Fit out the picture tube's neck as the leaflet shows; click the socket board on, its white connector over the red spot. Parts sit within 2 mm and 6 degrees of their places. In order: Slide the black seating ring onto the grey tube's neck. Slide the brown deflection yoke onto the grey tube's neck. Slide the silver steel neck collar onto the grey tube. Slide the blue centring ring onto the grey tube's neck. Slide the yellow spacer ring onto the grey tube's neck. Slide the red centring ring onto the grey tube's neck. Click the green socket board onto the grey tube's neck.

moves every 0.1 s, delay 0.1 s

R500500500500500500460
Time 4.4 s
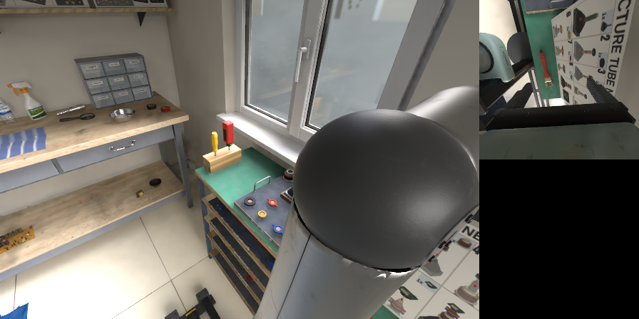C535 R602598321500600500579500561110e524525277

R496502504500500500460
R490504509500500500470
R482508517499500499500
R474512525498500499500
R468515530497500498500
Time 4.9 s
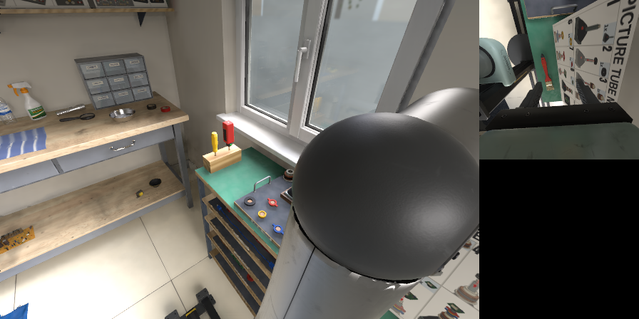C535 R596601327501600499579500561068e523525276

R466517532495500496500
R465517532494500495500
R465517533494500495500
R465517532494500495500
R465517532494500495500
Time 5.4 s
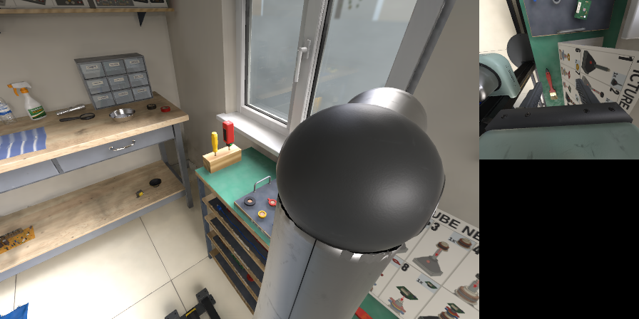C535 R577610344509599489580500561068e521525280

R465517532493500495500
R466517532493500496500
R466517533494500496500
R465517532494500495500
R465517532494500495500
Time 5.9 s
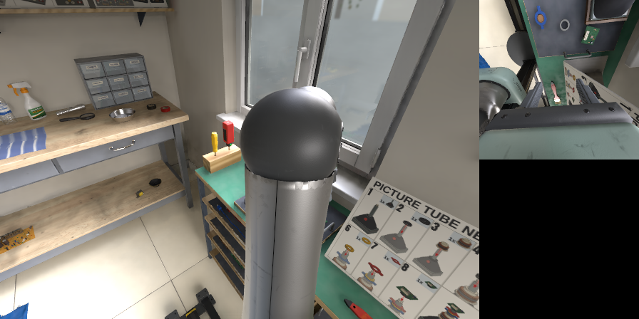C535 R558620362518595476580500560068e515528298

R466518533494500495500
R466518532494500496500
R465518532494500496500
R466518532494500495500
R466518532494500495500
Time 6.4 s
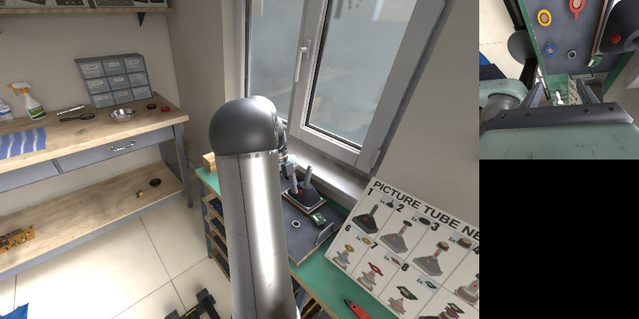C535 R539629380527590465580500560068e504538319

R466519532494500496500
R466520531496500497500
R467521531498500498500e481532528
R468521530
R474520524
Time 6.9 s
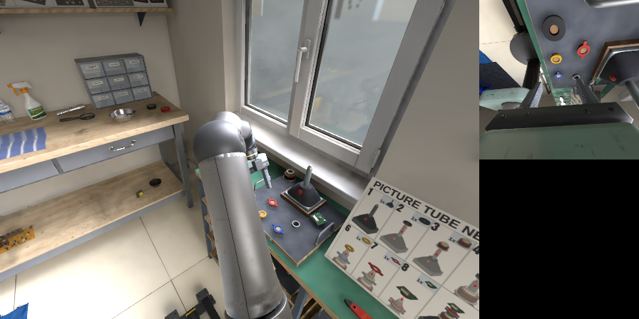C535 R520640397532585458580500560068e493555338

R485516515
R493510508
R497504503
hold
R500500500
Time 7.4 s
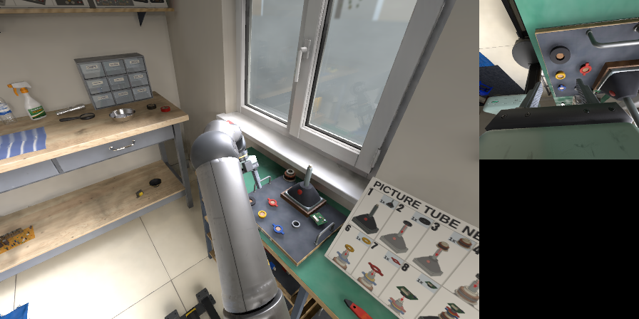C535 R514646403532585458580500560068e489563344

hold
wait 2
R500505505
R499512510
R499525509
R500533504
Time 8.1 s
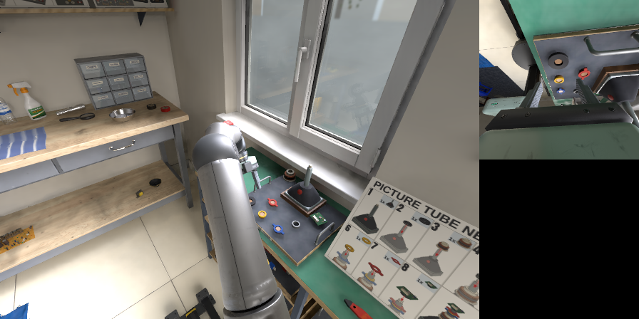C535 R514650406532585458580500560068e489566346

R500531502500499500500
R500522500
R500512500
hold
hold
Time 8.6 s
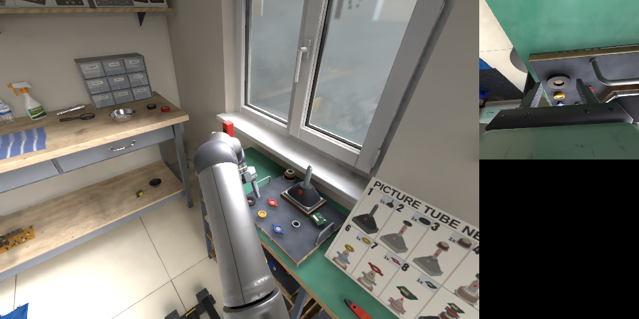C535 R514662407532585458579500561068e489573350

R500500500500500500466
R500500500
hold
hold
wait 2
R500490500
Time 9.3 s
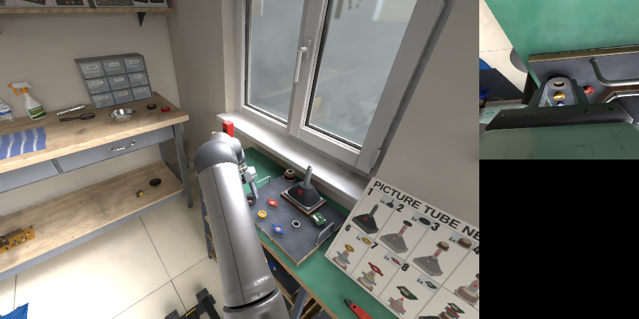C535 R514662407532585458579500561047e489573351

R502479500
R507467500
R514458501
R523454502
R530455502
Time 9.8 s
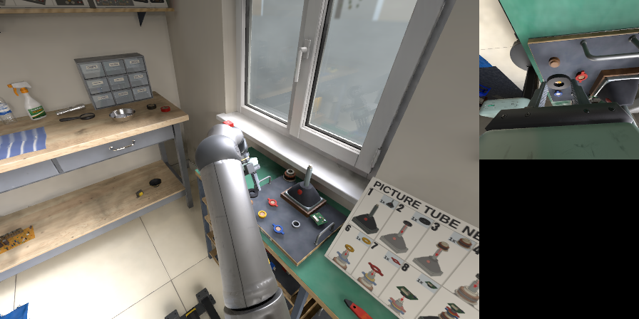C535 R518646407532585458579500561047e493565347

R535458503
R538461503
R541465503
R543467503
R546469504
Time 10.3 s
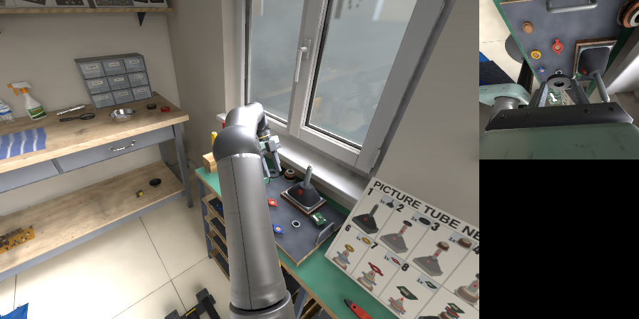C535 R539624409532585458579500561047e505560346

R547473504
R548478504
R546483503500500500500
R536492502
R524499502
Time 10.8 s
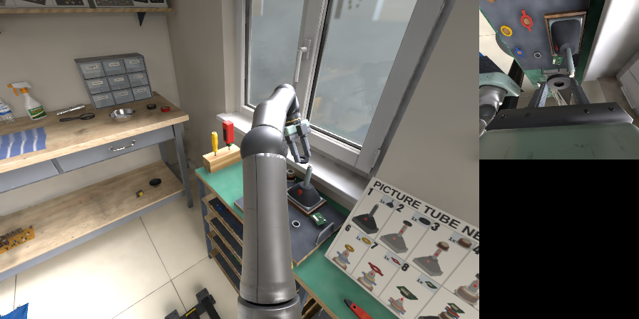C535 R562612411532585458579500561047e516563349

R512502502
R505501501
hold
hold
hold
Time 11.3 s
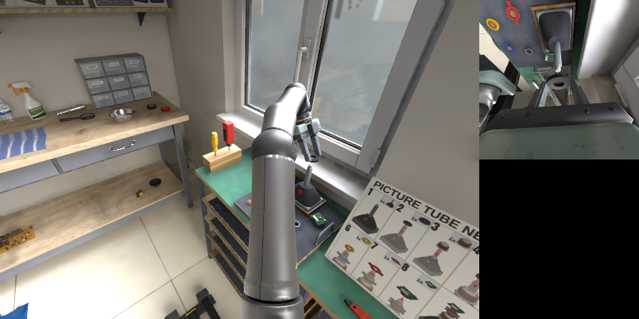C535 R569612411532585458579500561047e521566350

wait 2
R500507499
R500513499e494500501
R499514500
R499514500
R500516500
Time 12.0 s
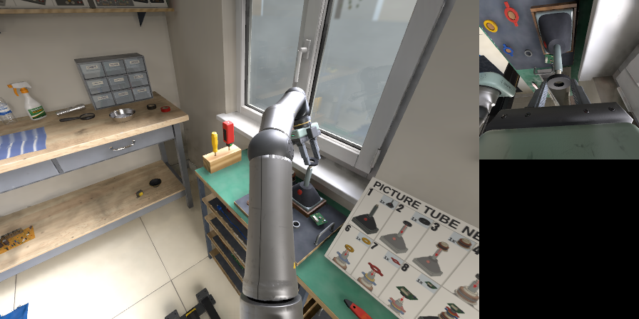C535 R568616411532585458580500561047e519566351

R500518500
R500521500
R500524500
R500527500
R500528500
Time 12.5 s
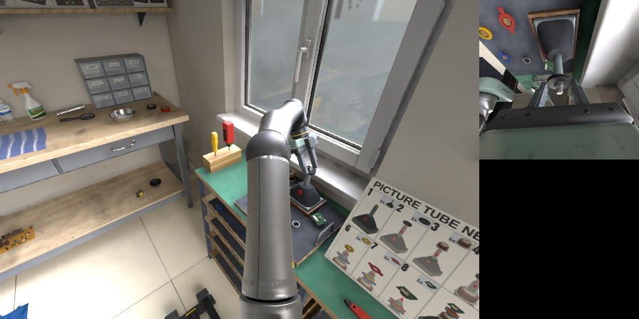C535 R568627411532585458580500561047e518567352

R500527500
R500525500
R499520500
R499514500
R500507500
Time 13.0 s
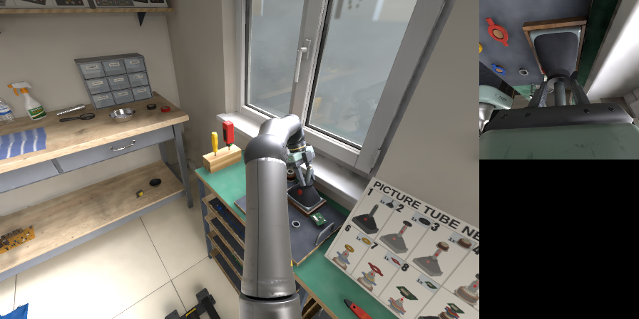C535 R568641411532585458579500561047e517571354

R500503500
hold
hold
hold
R500500500500500500517
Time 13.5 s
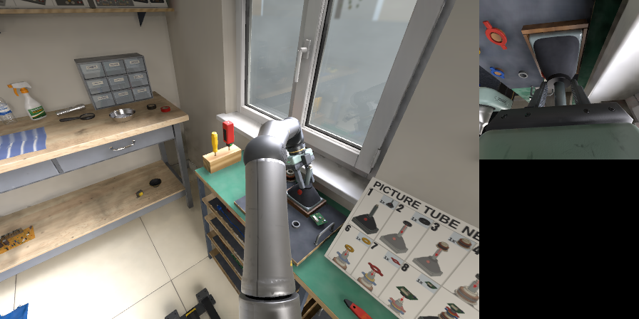C535 R568643411532585458579500561047e517571354

hold
hold
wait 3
R498496506502503500500
R495493512504507499500
R494495515508514499500
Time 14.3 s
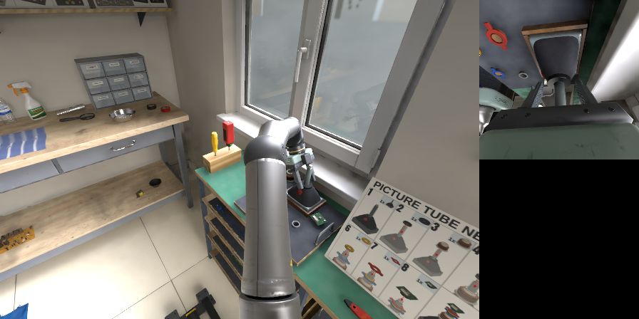C535 R568642413531586459581499558064e517573355

R495499517512521499500
R496500518513524499500
R495502519513524498500
R495502519513524498500
R495502519514523498506
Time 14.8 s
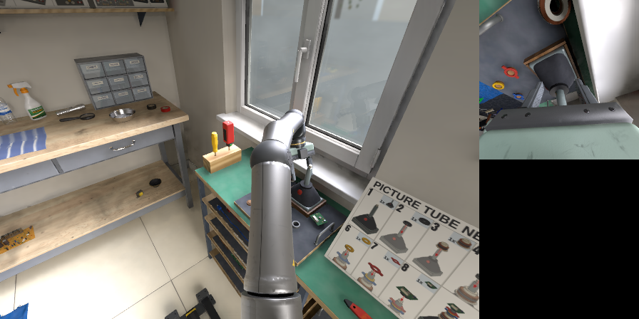C535 R565642421520592467596488524064e521576357

R496504519514523498500
R496504518514523499500
R497505518514524499500
R497504519514524498500
R497505519513523498500
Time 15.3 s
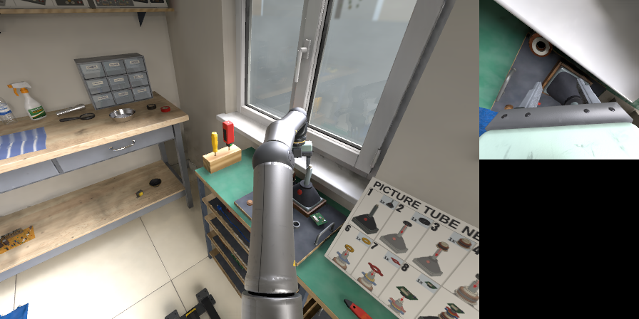C535 R563643432512598485596484476070e522577357

R497506518513523499500
R498507518514524498500
R499507518514523498500e487500500
R499510519513522498500
R499513519511520498500
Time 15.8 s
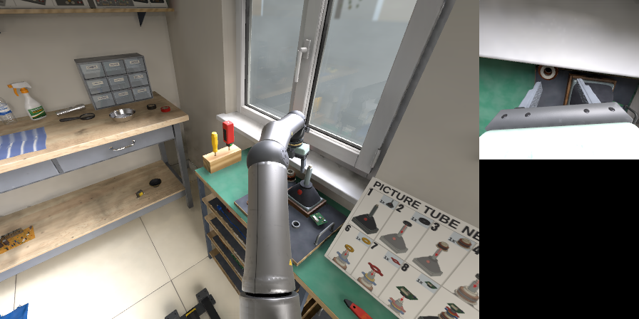C535 R562647442513599505575493434070e518576357

R498515515507511499500
R499514509503503500500
R500509504
R500503502
hold
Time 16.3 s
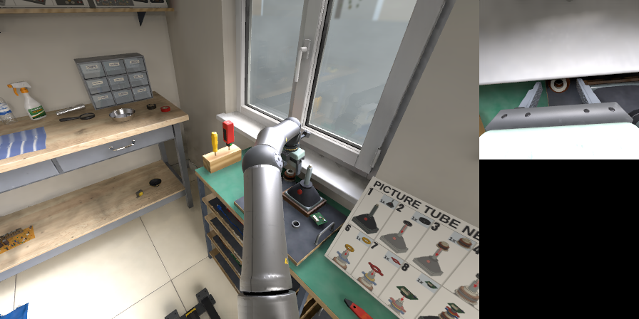C535 R561653448516598513561500420070e516581359

R500501500
hold
hold
hold
R500508500
R500516500
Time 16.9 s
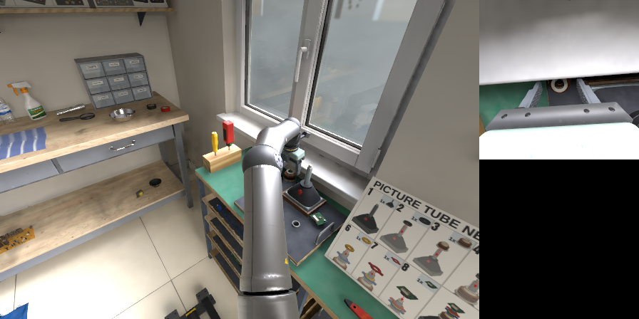C535 R561654449516598513561500421070e516581359

R500520500
R500518500
R500512500
hold
hold
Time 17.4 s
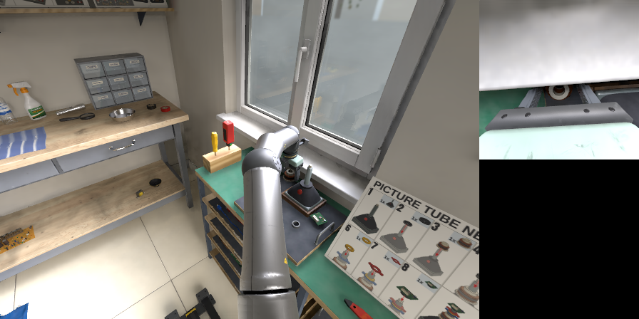C535 R561662449516598513561500421070e516584360

R500500500500500500466
hold
hold
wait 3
R500498500
R499496499
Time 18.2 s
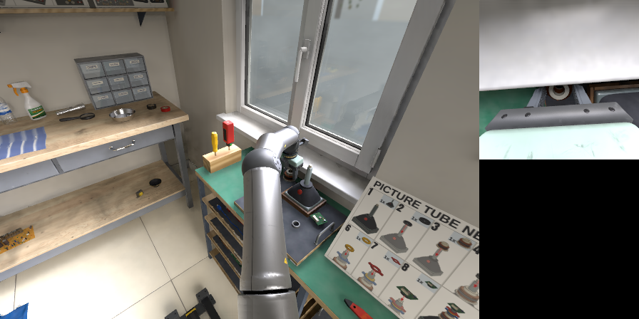C535 R561662449516598513561500421048e516584360

R497491497
R494486493
R490473489
R487462486
R488455482
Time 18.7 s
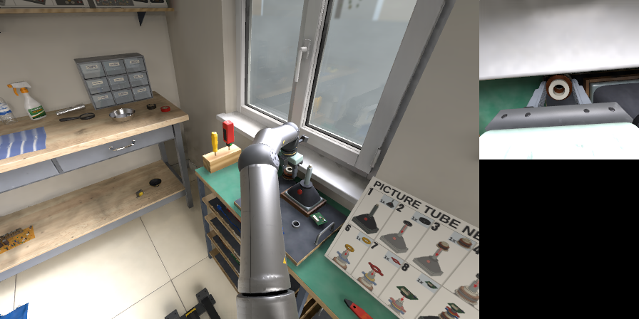C535 R558655446516598513561500421048e513578357

R489454480
R491453478
R494454476
R498456473
R502458470
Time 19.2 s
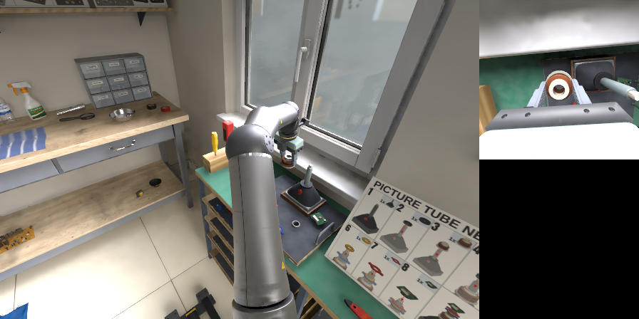C535 R553630434516598513561501421048e507559345

R508461467e497472472
R514465466e500475473
R523474468
R529484473
R526494484
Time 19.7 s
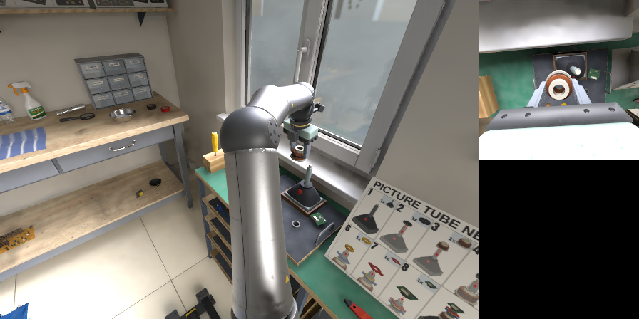C535 R561610415516598513561501421048e508543328

R520501494
R511503500
R504501500
R500499500
hold
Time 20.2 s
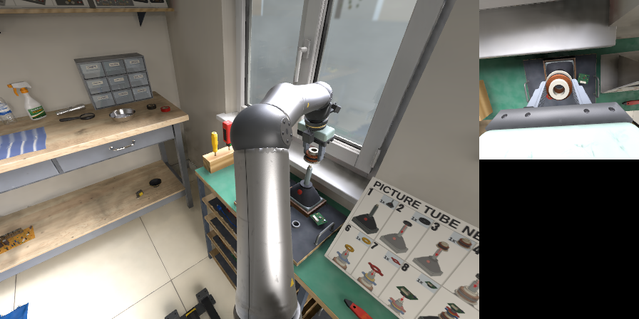C535 R568610412516598513561500421048e511543329

hold
R500500500
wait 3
R500506500
R500512500
R500514500
R500514499
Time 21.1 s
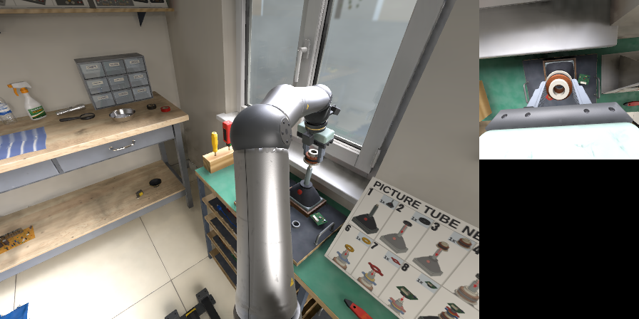C535 R568614412516598513561500421048e510544330

R500515500
R499517500
R500520500
R500521500
R500523499
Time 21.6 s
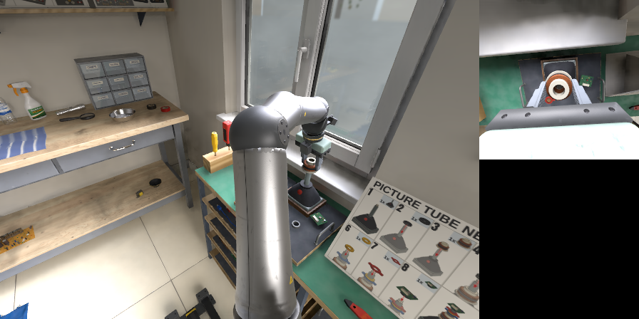C535 R568624412516598513561500421048e510546332

R500525499
R500525500
R500522500
R500517500
R500512500
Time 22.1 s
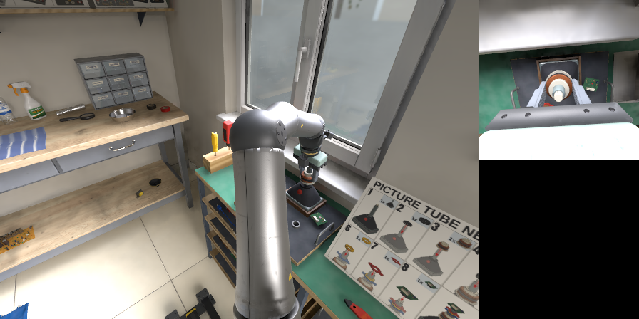C535 R568636412516598513561500421048e510549335

R500507500
R500503500
hold
hold
R500501500500500500517
hold
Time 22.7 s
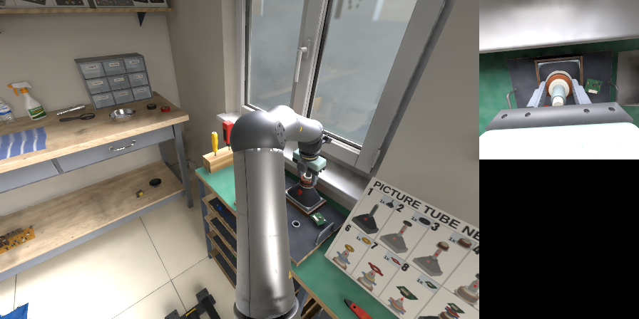C535 R568639413516598513561500421048e510549336

hold
hold
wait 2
R500491499
R499482497
R495474488499500502500
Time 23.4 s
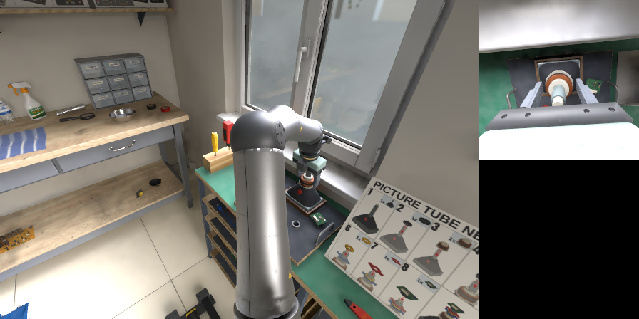C535 R568638412516598513561500421065e510549335

R490472477497500504500
R485478465496500504500
R481491458496500505484
R480508456496500505500e495483473
R483522459495500505500
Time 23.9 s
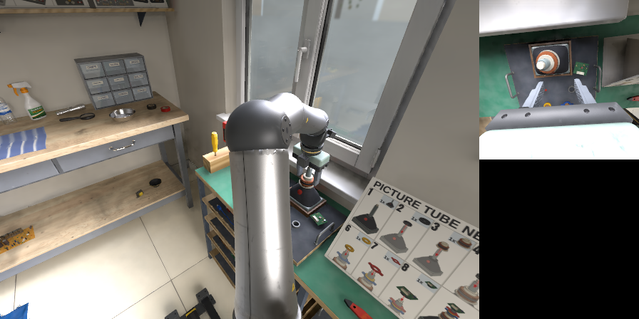C535 R561627396509599508561501421049e508537319

R485535467495500505500
R489542475496500505500
R493545484497500504500
R496543491497500503500
R498533495
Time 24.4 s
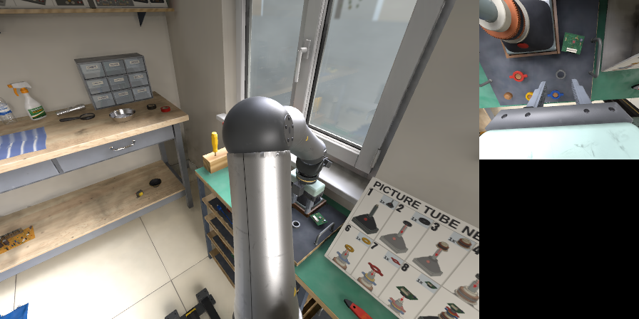C535 R555646382501600501561500421049e509538320

R499521498
R500510499
R500505500
hold
hold
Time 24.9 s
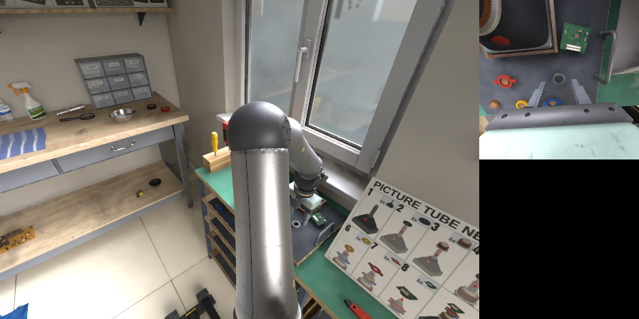C535 R554657380500600500561500421049e509541326

hold
R499508499
R499516499
R499519499
R499518499
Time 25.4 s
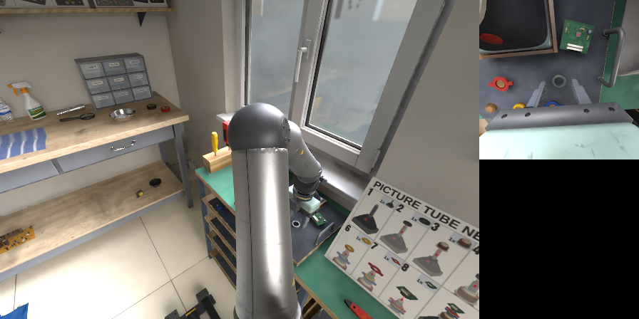C535 R554661380500600500561500421049e510543328

R500511500
R501504501
R500501500
hold
hold
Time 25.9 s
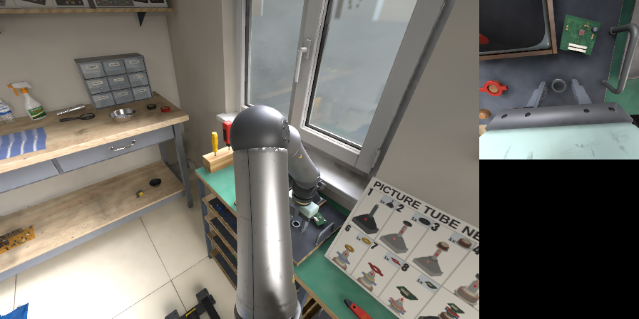C535 R554665380500600500561500421049e510545331

R500500500500500500466
hold
hold
hold
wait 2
R500490500
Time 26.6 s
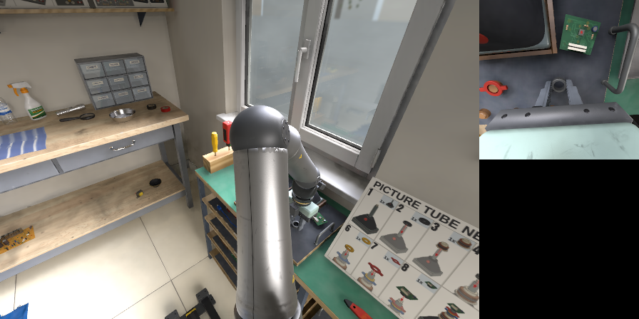C535 R554665380500600500561500421028e510545331

R500479501
R502465504
R504455509
R506450514
R507450518
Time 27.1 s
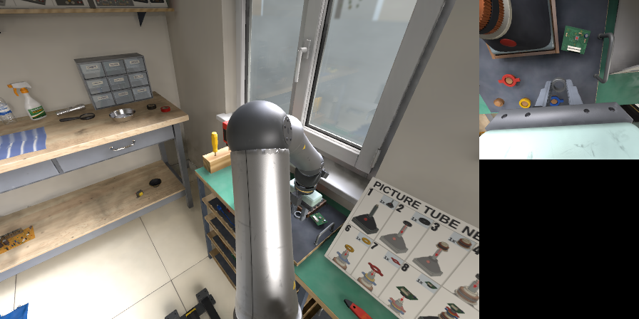C535 R555648383500600500561500421028e509539322

R509451522
R511453526
R513456530
R514458532e506512519
R516463534e509517525
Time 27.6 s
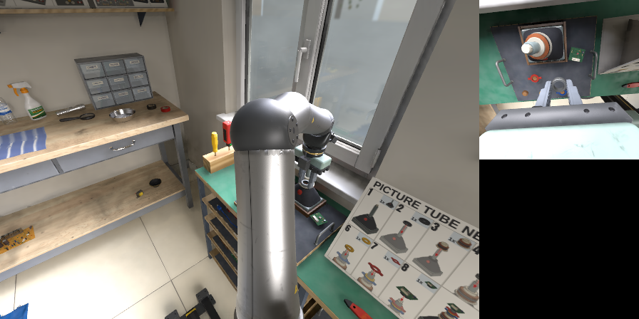C535 R560624395500600500561500421028e511539323

R516470536
R513484530
R509495522
R505500512
R502501505
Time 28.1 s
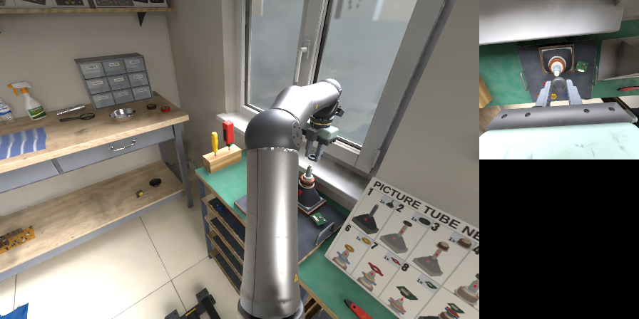C535 R567611411500600499561499421028e517549336

hold
hold
hold
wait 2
R500509500
R500517500
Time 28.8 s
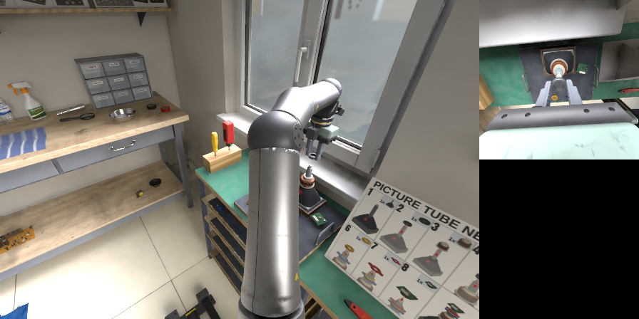C535 R568611412500600500561500421028e518550337

R499520500
R499519500501500500500
R500518500
R500517500
R500518499
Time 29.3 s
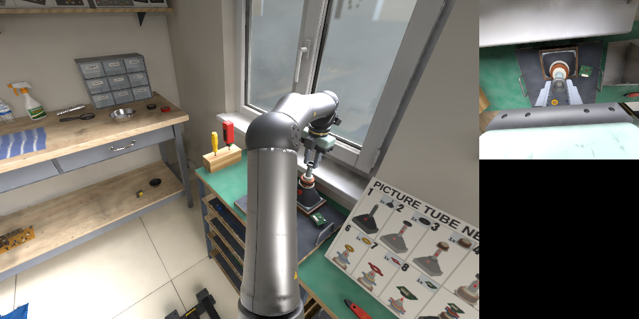C535 R567621412500600500561500421028e517551338

R500519499
R500519500
R500517500
R500511500
R500505500
